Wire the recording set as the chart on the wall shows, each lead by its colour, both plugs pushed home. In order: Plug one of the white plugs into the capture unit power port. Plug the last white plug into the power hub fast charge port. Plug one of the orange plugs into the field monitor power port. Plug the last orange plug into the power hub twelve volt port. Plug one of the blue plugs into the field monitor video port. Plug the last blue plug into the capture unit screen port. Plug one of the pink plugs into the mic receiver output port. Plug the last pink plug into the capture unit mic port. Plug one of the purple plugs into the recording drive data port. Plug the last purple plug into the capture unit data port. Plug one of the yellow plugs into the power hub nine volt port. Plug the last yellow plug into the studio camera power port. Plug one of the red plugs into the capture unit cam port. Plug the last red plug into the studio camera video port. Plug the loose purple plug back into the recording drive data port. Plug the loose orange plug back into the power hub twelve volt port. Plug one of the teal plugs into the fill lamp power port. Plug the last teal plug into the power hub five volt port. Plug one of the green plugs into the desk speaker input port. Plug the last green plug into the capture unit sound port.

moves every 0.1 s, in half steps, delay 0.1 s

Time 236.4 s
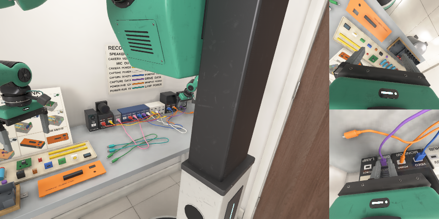C522 R535626574470586540420499441022e603518503 L397587378500600500464500407110e389510288

R520458483500512500500
R520468486500522500500
R518478490500530500500
R519486494500534500504
R518492493500536500500
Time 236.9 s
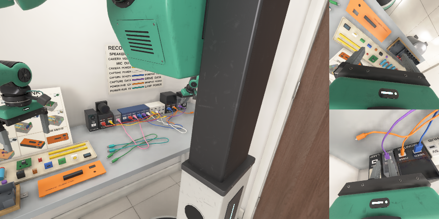C522 R541617571478587545410499456023e610512501 L397587378500600500463500407110e389510288

R519492494502538499500
R519494494502538499500
R520496493500536500500
R520496493500536500500
R520498493500536500500e495512497
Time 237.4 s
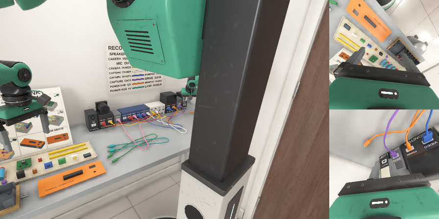C522 R546616570495587550400499490026e612515498 L397587378500600500463500407110e389510288

R520500493500536500500
R520500493500538500500
R520502493500538500500
R520500493502536499500
R520502493502536499500
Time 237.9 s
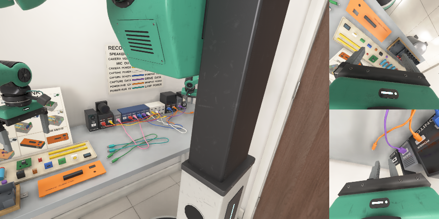C522 R552616568512587548403499526026e610520496 L397587378500600500463500407110e389510288

R519504494500538500500
R518504493500536500500
R516506491500536500500
R516510494500536500500
R512514492500538500500e472526501
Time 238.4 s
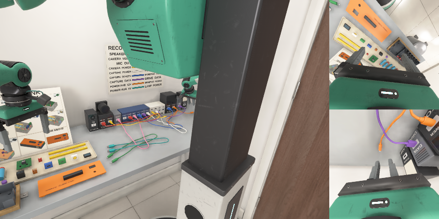C522 R556618567528587541418499558026e607526494 L397587378500600500463500407110e389510288

R509514495500538500500
R505514496500534500500
R502508496500520500500
hold
hold
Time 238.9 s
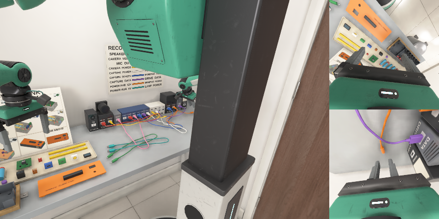C522 R558622566538587531437499578026e600532494 L397587378500600500463500407110e389510288

hold
R502520499500496500500
R502544499500492500500
R500550497500492500500
R500546497500492500500
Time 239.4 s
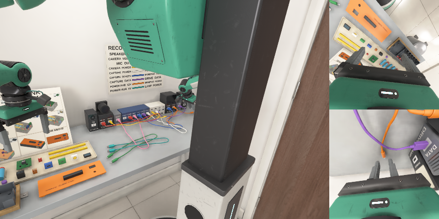C522 R558628566537587533434500575026e598534493 L397587378500600500463500407110e389510288

R502536499
R499524498
R499512498
hold
R502502499500500500474
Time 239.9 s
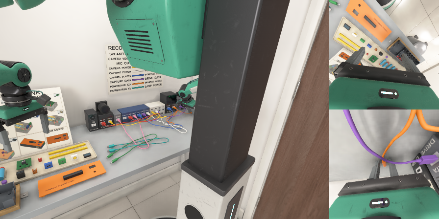C522 R558635566536587534432500573026e594539491 L397587378500600500463500407110e389510288

hold
hold
hold
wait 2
R507490484
R512476471500498500500
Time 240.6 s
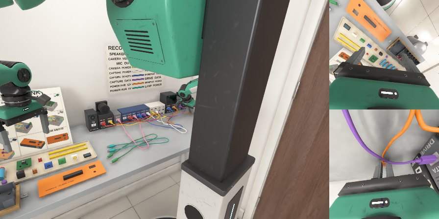C522 R558635566536587534432500573010e594539491 L397587378500600500463500407110e389510288

R514460461501488502500
R513452450500476500500e567446498
R506452442500468500500
R498458439500464500500
R484468435500464500500
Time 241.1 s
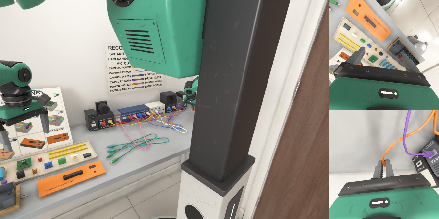C522 R560624553528587541419499559010e610527490 L397587378500600500463500407110e389509288

R476474431499464498500
R470478434499464498500
R465480438498464501500
R456482443498464501500
R444484450500464500500e498496504
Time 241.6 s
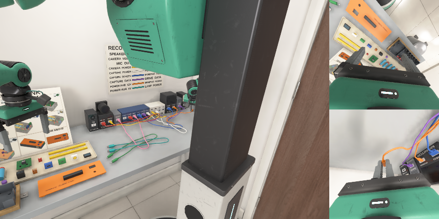C522 R552618536513587548404500527010e619517490 L397587378500600500463500407110e389510288

R435490461500462500500
R427492473501462502500
R425494483500464500500
R423494490500464500500
R425496501498464501500
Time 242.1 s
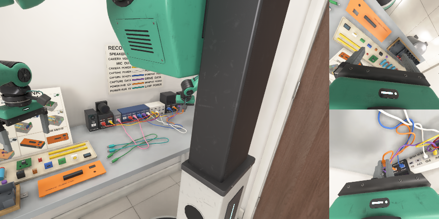C522 R533616527496587550400500492010e616520490 L397587378500600500463500407110e389510288

R428496511500464503500
R429496524501462502500
R432500534500462500500
R439508539500464500500
R444518540498466501500e461508525
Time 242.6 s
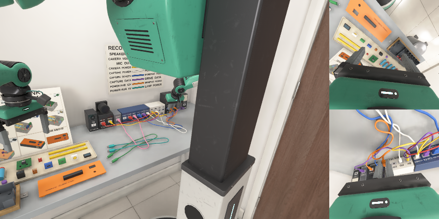C522 R513616533479587545409500458010e608525494 L397587378500600500463500407110e389509288

R454532539498472501500e459514522
R465540535501478502500
R478538524
R487528516
R495516507500500500500
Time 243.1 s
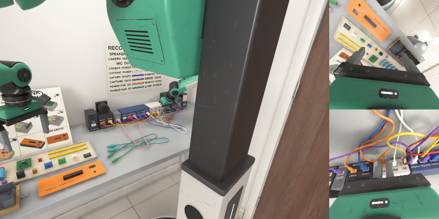C522 R503625542470586540419500441010e597530498 L397587378500600500463500407110e389510288

hold
hold
hold
R498498504
R493498511
R492498512
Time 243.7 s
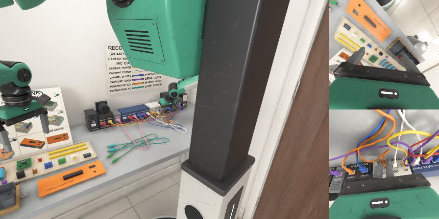C522 R502627544470586540419500441010e595531498 L397587378500600500463500407110e389510288

R494498508
R495498507
R497498508
R498498507
hold
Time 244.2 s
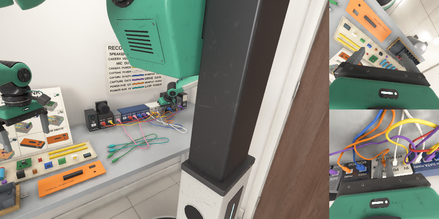C522 R500626546470587540419500441010e593532499 L397587378500600500463500407110e389510288

hold
R497498508
R493498514
R490498516
R490498519
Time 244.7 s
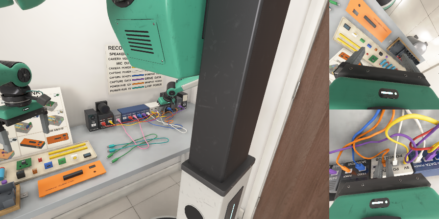C522 R500626547470587540419500441010e592532499 L397587378500600500463500407110e389510288

hold
R493498514
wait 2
R497498508
R498498504503500503515
R501498502501500502508
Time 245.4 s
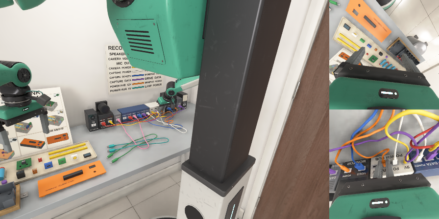C522 R499627548471587540419500441010e591532499 L397587378500600500463500407110e389510288

R503496497
R507476489
R513454481
R518438466501502502500
R524434448500506500500e544462502
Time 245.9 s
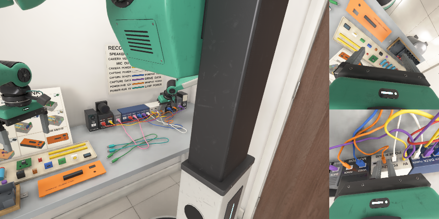C522 R500622546470587540419500441018e595530500 L397587378500600500463500407110e389509288

R524448427500508500505e540470495
R523468410500508500500
R517486399500508500497
R511496396500508500500
R507502394500510500500
